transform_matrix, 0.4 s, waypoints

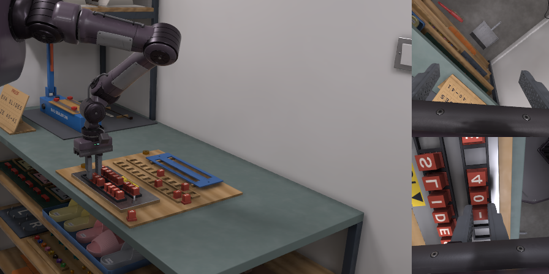R 226 -289 47, 0 -1 -100, -72 69 0, 19. L 442 320 364, 0 0 -100, 0 100 0, 110. Base. Camera -1255 -801 683, 95 10 -31, 13 -99 5
right matrix: -0.689 -0.725 -0.002 0.226 -0.724 0.689 -0.008 -0.289 0.008 -0.004 -1.000 0.047; gripper: 0.019
left matrix: -1.000 0.001 -0.001 0.442 0.001 1.000 0.001 0.320 0.001 0.001 -1.000 0.364; gripper: 0.110
base: 0.000 0.000 0.000

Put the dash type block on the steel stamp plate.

right matrix: -0.689 -0.724 -0.001 0.226 -0.724 0.689 -0.007 -0.288 0.006 -0.004 -1.000 0.047; gripper: 0.031
left matrix: -1.000 0.001 0.000 0.443 0.001 1.000 0.001 0.320 0.000 0.001 -1.000 0.364
